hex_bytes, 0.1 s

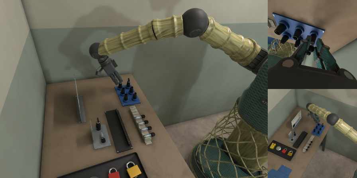R -51 591 841, 47 87 15, -34 2 94, 19. Base. Camera 676, 5 61 79, 100 -9 0

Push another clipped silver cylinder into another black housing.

81380381D800800800FF8800800800
